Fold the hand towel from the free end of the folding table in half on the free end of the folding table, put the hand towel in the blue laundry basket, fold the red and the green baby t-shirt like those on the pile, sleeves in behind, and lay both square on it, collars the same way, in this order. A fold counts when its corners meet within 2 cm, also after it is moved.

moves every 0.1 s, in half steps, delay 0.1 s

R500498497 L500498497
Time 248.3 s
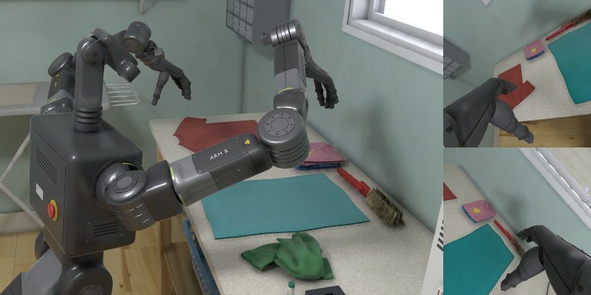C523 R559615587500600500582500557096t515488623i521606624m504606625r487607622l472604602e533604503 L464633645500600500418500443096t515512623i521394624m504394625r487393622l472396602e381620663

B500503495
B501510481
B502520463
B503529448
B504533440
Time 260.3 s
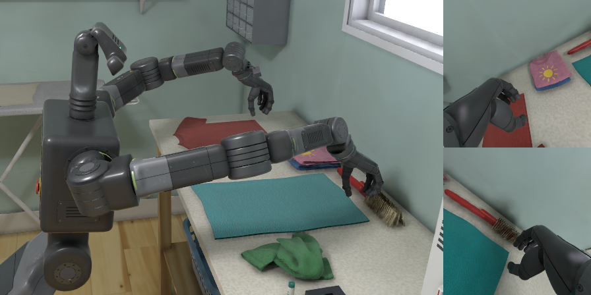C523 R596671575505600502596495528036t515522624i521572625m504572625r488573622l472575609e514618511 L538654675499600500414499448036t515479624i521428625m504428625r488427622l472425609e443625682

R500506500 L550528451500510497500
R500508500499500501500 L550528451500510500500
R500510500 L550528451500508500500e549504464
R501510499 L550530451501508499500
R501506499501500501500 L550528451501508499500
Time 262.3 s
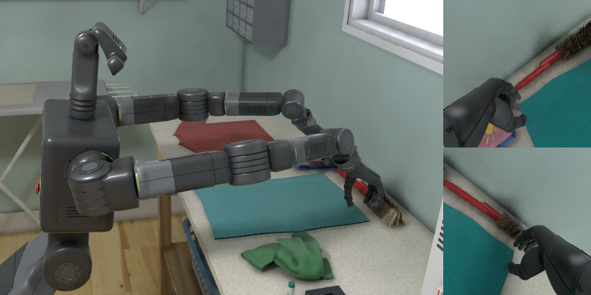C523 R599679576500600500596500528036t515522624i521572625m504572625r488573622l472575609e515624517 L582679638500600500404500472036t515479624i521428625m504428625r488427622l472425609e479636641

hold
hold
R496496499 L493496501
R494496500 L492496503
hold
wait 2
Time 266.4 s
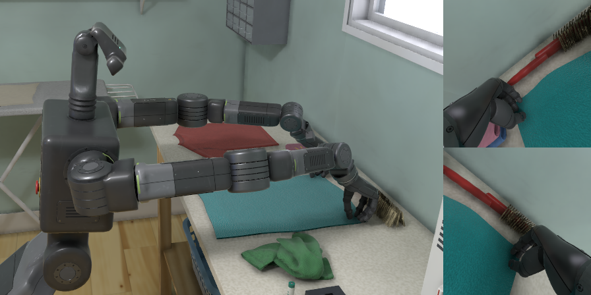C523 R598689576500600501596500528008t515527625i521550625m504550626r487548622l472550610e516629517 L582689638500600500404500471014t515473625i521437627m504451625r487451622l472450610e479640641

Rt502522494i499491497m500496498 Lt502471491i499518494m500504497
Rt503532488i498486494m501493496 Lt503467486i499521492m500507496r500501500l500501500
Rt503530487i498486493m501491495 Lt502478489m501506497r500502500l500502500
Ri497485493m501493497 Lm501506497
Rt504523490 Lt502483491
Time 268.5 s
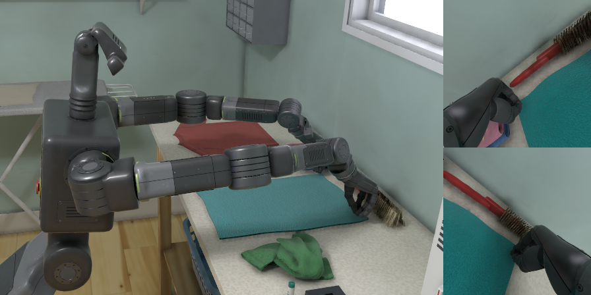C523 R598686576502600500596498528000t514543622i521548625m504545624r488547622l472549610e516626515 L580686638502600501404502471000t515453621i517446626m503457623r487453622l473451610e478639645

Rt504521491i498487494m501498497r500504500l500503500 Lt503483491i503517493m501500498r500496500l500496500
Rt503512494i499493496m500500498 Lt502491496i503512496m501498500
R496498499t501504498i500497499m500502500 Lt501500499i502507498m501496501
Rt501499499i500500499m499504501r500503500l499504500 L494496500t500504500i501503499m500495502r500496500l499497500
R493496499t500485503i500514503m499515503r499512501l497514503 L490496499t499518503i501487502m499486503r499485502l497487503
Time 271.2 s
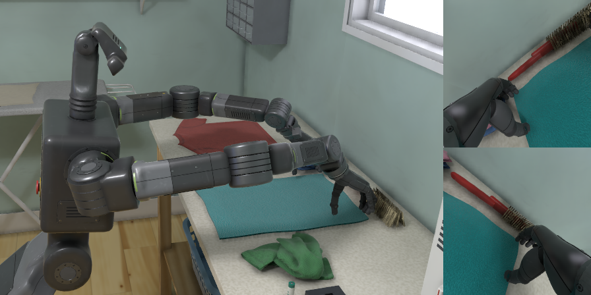C523 R592685575502600500596498528070t515504624i521589626m504590625r487590622l472592608e515622509 L572685635502600501404502472070t515496624i521411625m503411625r488410621l473410609e472639656

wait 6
R497504503 L499504499
R497512506 L501512499
R496516507 L504516499
R497514506499500501500 L504516501
R497512503 L501512499
R496512501 L499510499
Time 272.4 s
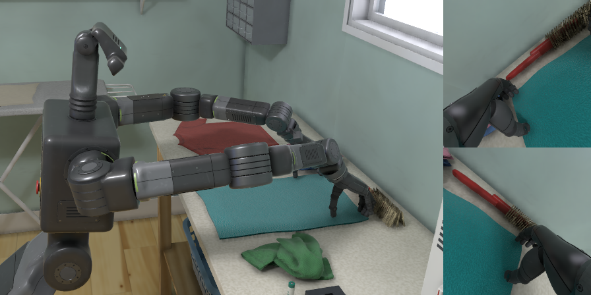C523 R592688577501600500596499528070t515504624i521589626m504590625r487590622l472592608e516624512 L573688635502600501404502472070t515496624i521411625m503411625r488410621l473410609e473641654

R496510499 L499508499
R496508499 L497510500
Lm501500500
R499508499m500499500
hold
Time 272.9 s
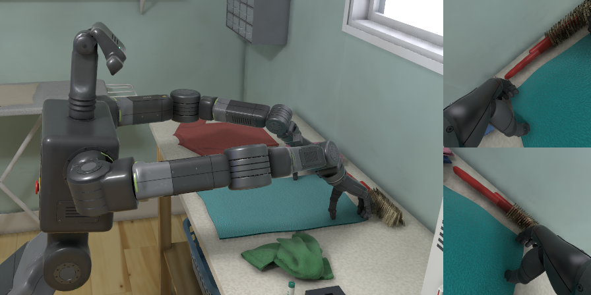C523 R592690577502600500596498528069t515505624i521589626m504590625r487590622l472592608e516625512 L573690635502600501404502472070t515496624i521411625m504410625r488410621l473410609e473641654

Rt500499501 Lt501500501
Rt500499501
Rt500505500i500496500m500495500r500495500l500495501 Lt500494500i500506500m500505500r500506500l499504500
Rt500503500 Lt500496500l499504500
Rt500504500i500496500m500495500r500495500l500495500 Li500506500m500505500r500505500l499503500
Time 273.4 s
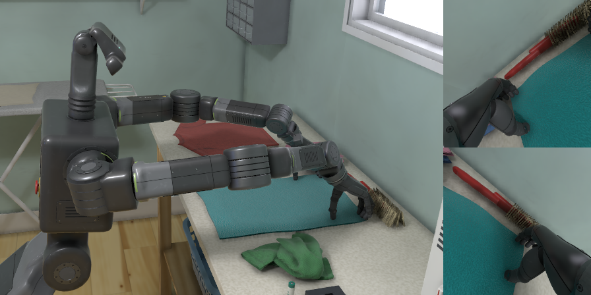C523 R592690577501600500596499528067t515505624i521587626m504587625r487587622l473588609e516625512 L573690635502600501404502472067t514495624i521414625m504413625r488413621l473413610e473641654

Rt500505500i500496500m500495500r500495500l500495500 Lt501495500i500506500m500505500r500505500l499499499
Ri500496500m500495500r500495500l500495500 Li500505500m500505500r500505500l499497498
Ri500495500m500495500r500495500l500495500 Lt501494500i500505500m500505500r500505500
Rt500505500i500495500m500495500r500495500l500495500 Lt501494500i500505500m500505500r500505500l499492498
Rt500506500i500495500m500495500r500495500l500495500 Lt501494500i500505500m500505500r500505500
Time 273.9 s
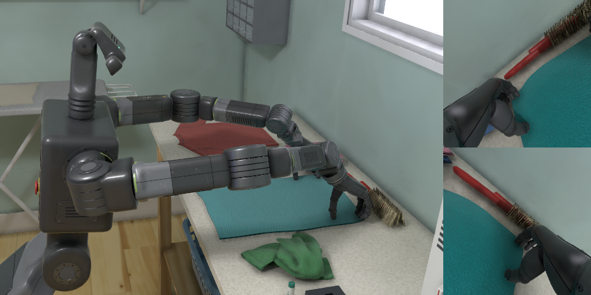C523 R592690577501600500596499528059t515507624i521582626m504581625r487579622l473579609e516625512 L573690635502600501404502472058t514493624i521421625m504420625r488422621l473416611e473641654

Ri500495500m500495500r500495500l500495500 Lt501493500i500505500m500505500r500505500
Rt500506500i500495500m500495500r500495500l500495500 Li500505500m500505500r500505500
Rt500506500i500495500m500495500r500495500l500495500 Lt501493500i500505500m500505500r500505500
Rt500507500i500494500m500495500r500495500l500495500 Li500505500m500504500r500505500
Ri500494500m500495500r500495500l500495500 Lt500493500i500505500m500504500r500505500
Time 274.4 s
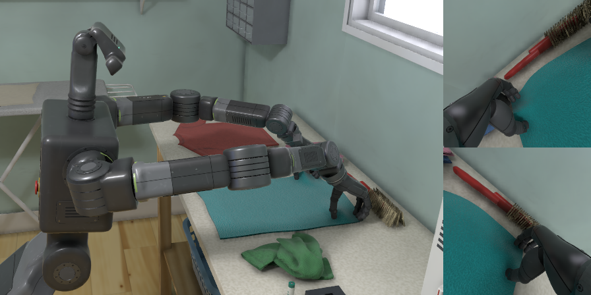C523 R592690577501600500596499528052t514509624i521576626m504575625r487571622l472572609e516625512 L573690635502600501404502472049t515491624i521426625m504427625r488429621l472410609e473641654

Rt501507500i500494500m500495500r500495500l500495500 Li500505500m500504501r500505500
R499508499500500500500t501507500i500494500m500495500r500495500l500495500 Lt500493501i500506500m500504501r500504500
Rt501507500i500493499m500494499r500495500l500495500 Li500506499m500505500r500505500
Rt501507500i500493499m500494499r500495500l500495500 Lt501493500i500507499m500506499r500505500
Rt501503501i500494500m500494500r500495500l500495500 Lt501498500i500506500m500505500r500505500
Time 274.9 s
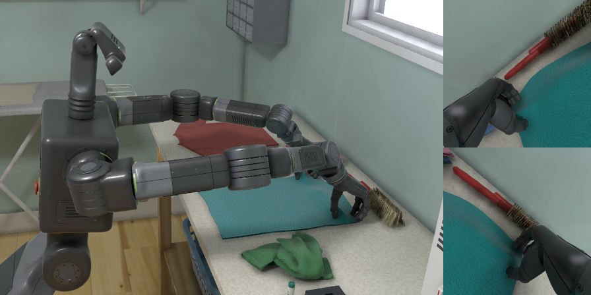C523 R592690577501600500596499528041t514512624i521567625m504569625r487562622l472563609e516625512 L573690635502600501404502472038t514487625i521433625m504435625r488438621l472410609e473641654

Rt501502500i500495500m500495500r500495500l500495500 Lm500505500r500505500
Ri500494500m500495500r500494500l500495500 Li500505500m500504500r500505500
Ri500493500m500494500r500494500l500495500 Li500507500m500505500r500505500
Ri500493499r500494500l500494500 Li500507500m500505500r500505500
R496508499i500492499m500494499r500494500l501494500 Li500508499m500505500r500505500
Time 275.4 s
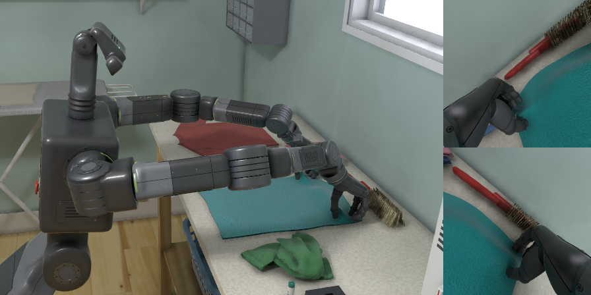C523 R592689577501600500596498528036t515511624i521561626m504563626r487554622l472556609e516625512 L573689635502600501404502472033t515488625i521439626m504441625r488445622l472410609e473641654

Ri500492499m500493499r500494500l501494500 Li500509499m500505500r500505500
Li500508499m500505500r500505500
Ri500493499m500494499 Li500508499m500505500r500504500
Ri499493499m500494500 Li500508498m500505500
Ri499493498 Li500507498m500505500
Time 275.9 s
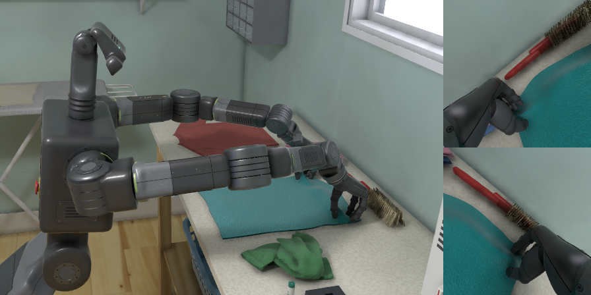C523 R592689577501600500596498528029t515511624i522553626m504556626r487548622l473549609e516625512 L573689635502600501404502472024t515488625i521449626m504450626r488452622l472410609e473641654

Ri500493498m500494499r500499500 Lt500490499m500501499
Rt500509500i500497499m500498499 Lt500485498i499505498m500501498
Rt500514499i500497499m500497498 Lt501484499i499506498m500502499
Rt501519499i499495498m500496498 Lt500487499
Rt501518498i499494498m500495498 Lt500490499i499505498m500503499
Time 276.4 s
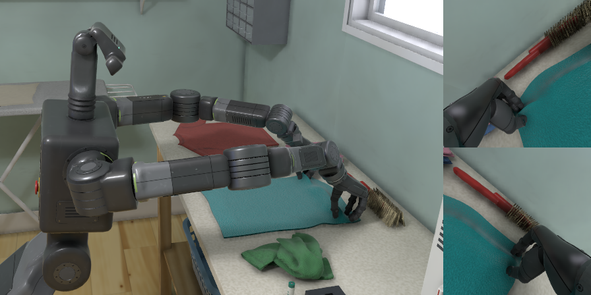C523 R592689577501600500596499528021t515515624i521549625m504554626r487547622l473549609e516625512 L573690635502600501404502472011t516478624i521454624m504452625r488453622l472410609e473641654

Rt501515498i499494497m500495498 Lt500491499i499505498m500504499
Rt500511498i499494498m500495499
Rt500508499
Rt500508499 Lt500491498
Rt500509499m500496499
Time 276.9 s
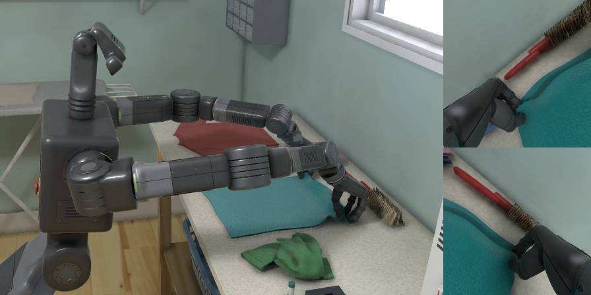C523 R592690577501600500596499528005t516526624i520546624m503548625r487547622l473549609e516625512 L573690635502600501404502472008t516476624i520454624m504454625r488453622l472410609e473641654

Rt500510498
hold
Rm501496499
hold
hold
Rt500510498
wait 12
Rt500507499i500499500m500501500r500504501l498504501 Lt500493499i500501500m500498500r499496501
Rt499495501i502518504m499519503r499518503l496514503 Lt500505501i502482504m499485503r498481503l500499500
Rt499481501i501533503m499536502r499538501l497532502 Lt499517501i501462503m500467503r498463502l500497499
Rt499476500i500541500m500538501r500534499l502533499 Lt499522501i500460501m500458501r500461500
Rt499476499i499536496m501528498r502520498l503523497 Lt500521499i499467497m501466497r499476497l501498499
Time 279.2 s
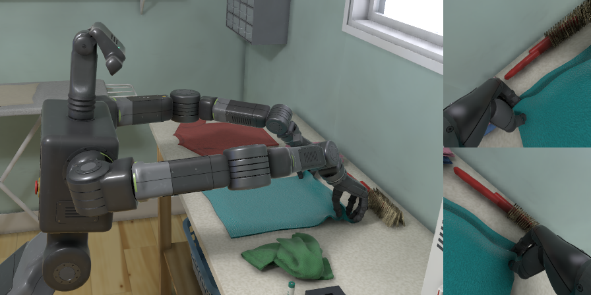C523 R591689577502600500596498528037t515517625i521566628m503571627r486575625l468573613e516625512 L573689635503600501404503472038t515485625i521433628m503432627r486425625l471408608e473641654

Rt500483498i499526494m501521496r501510498l502510497 Lt500515498i499476494m501477495r502490497
Rt500488499i499515496m501517497r501507499l501508497 Lt500512498i499485495m501486496
Rt500490499i500503500m500512498 Lt500510499i500494498m500496500
Rt499493499i501495502 Li501504502m500505502
Rt499499500i501490503m500501501r500499500l500503499 Lt501505500i501507503m500507503
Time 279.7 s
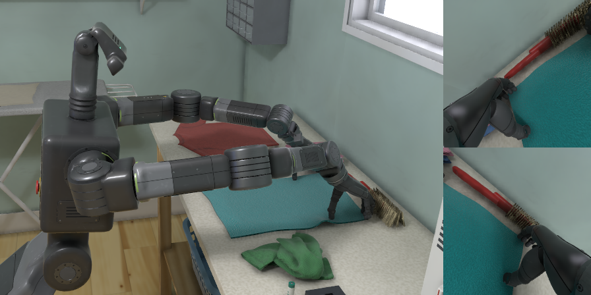C523 R592690577501600500596499528085t515499624i520599623m505599623r488591622l473589609e516625512 L573690635502600501404502472085t514501623i520401622m505401623r488408622l472407608e473641654

Rt500509501i500491502m500495502r500495500l500499500 Lt501500500i500509502m500502501r500502500l500501501
Rt500514501i500491501m500492502 Lt501492501i500508501m500501500r500505500l500504501
Rt501515501 Lt501486501i500508500m500502500
Rt501512501i500494500m500495501r500498500l499501499 Lt501486501i500506500l500503501
Rt500508500m500496500r500497500l499500499 Lt501490501m500502501r500503500l500500499
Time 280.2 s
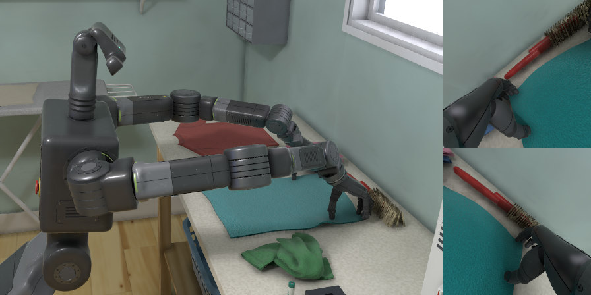C523 R591690577501600500596499528071t515505624i521587625m504594625r488587622l474586610e516625512 L573690635502600501404502472074t515499624i521412625m504407625r488412622l473413610e473641654

Rt500504500m500496500r500496500l499500499 Li500503500m500503500r500504500l499501499
Ri500498500r500496500l499500499 Lt501496500l499501499
Rm500497500r500497500l499501498 Lt501497500l499499499
Rt500502500 Lr500502500l499498498
Rr500499500l499501498
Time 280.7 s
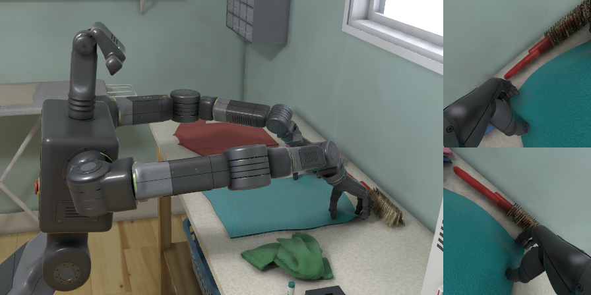C523 R592690577501600500596499528063t515508624i521583625m505589625r488582622l473582611e516625512 L573690635502600501404502472066t515494624i521416625m504410625r488417622l473418611e473641654

Rt500502500r500499500 Ll500499498
Lt500497500
Rl500499500
hold
Rt500501500r499499500
Lt501497500r500501500
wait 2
R497494497 L496494499l500501500
R494480497 L493482499e497486506
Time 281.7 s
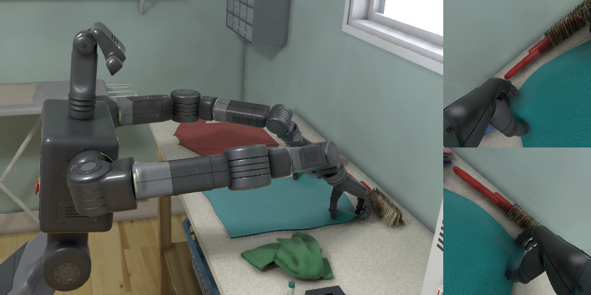C523 R592690577501600500596499528063t515507624i521583625m505588625r487580622l472582609e516625512 L573690635502600501404502472066t514495624i521417625m504410625r488419622l473417609e473641654

R491470497501500499500 L493470499e496480507
R489462497t500498500i500504500r500508500l500505500 L490462499t500502500i500495500m500502500r500493500l500495500
R489464494t500494500i500508500m499503500r500511500l501509499 L489462497t500506500i500492500m500498500r500489500l500491499
R487464496 L487466496
R469472492i500504500 L470470493
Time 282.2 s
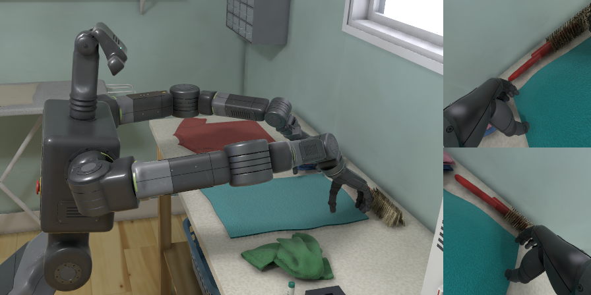C523 R590682576502600501596498528069t515505624i521589625m504589625r487589622l473589609e515619508 L571682635502600501404503472071t515496624i521411625m504410625r488410622l473410609e472637656

R446472486l500501500 L449472489
R433474482 L435474487
R433472482 L433474485
R433476482l500502500e484462462 L436474485e473484533
R435476481 L439476485e473482530
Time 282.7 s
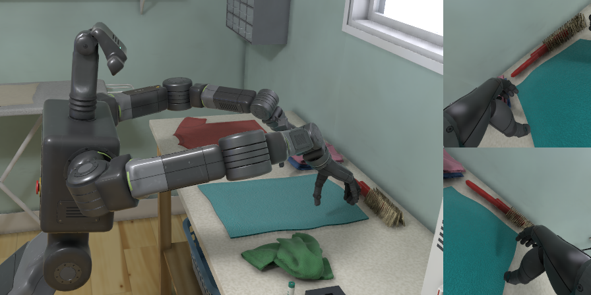C523 R576675573502600501596498528073t515502624i521591625m504591625r487591622l473591608e512609497 L558676631503600501404503471074t515498624i521409625m504409625r488408622l473409608e464634666

R435476484 L438476487e473484527
R439476485 L440476486
R460484489 L462482491
hold
hold
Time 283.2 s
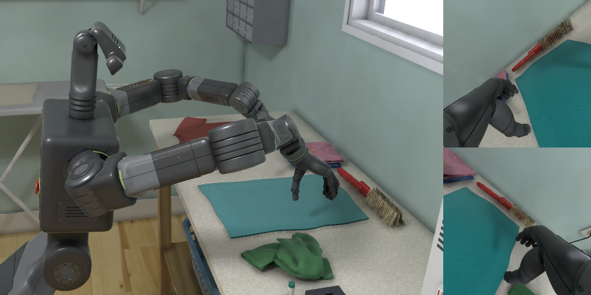C523 R563671569502600501596498528074t515502624i521591625m504591625r487591622l473591608e508603490 L545671628503600501404503471074t515498624i521409625m504409625r488408622l473409608e459631671

R500500500
hold
L496498499
R496502499 L494502497
R493524496 L487524493
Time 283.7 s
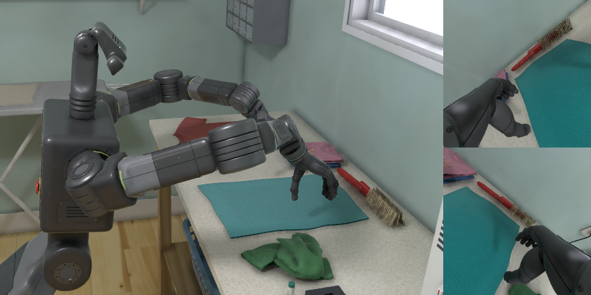C523 R563671569502600501596498528074t515502624i521591625m504591625r487591622l473591608e508603490 L546671628502600501404502472074t515498624i521409625m504409625r488408622l473409608e459631671

R490550493 L481550487
R489564492 L477564486
R489562492 L477562486
R491544492 L483544489
R496524496 L491524494
